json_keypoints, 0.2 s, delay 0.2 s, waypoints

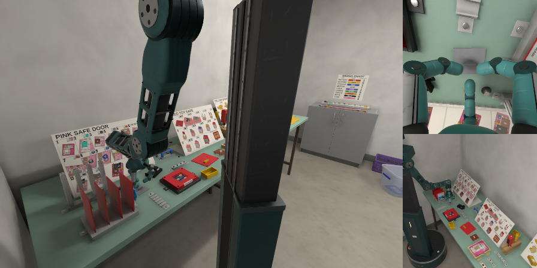R 273 -306 38, 1 0 -100, 94 35 0, 25, tips 0 -21 137, 18 10 136, -18 10 136. Base. Camera 59 439 559, -9 -93 -35, -100 9 1
{"arm": {"points": [272.6, -305.9, 157.9, 252.3, -313.7, 37.8, 294.1, -298.1, 38.0], "thumb": [0.0, -20.6, 136.5], "index": [17.9, 10.4, 136.2], "middle": [-17.7, 10.2, 136.0]}, "base": [0.0, 0.0, 0.000]}

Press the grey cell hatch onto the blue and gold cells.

{"arm": {"points": [272.7, -306.9, 137.8, 252.4, -314.8, 17.7, 294.1, -299.1, 17.9], "thumb": [0.0, -20.5, 136.5], "index": [18.1, 10.3, 136.2], "middle": [-17.8, 9.8, 136.1]}, "base": [0.0, 0.0, 0.001]}
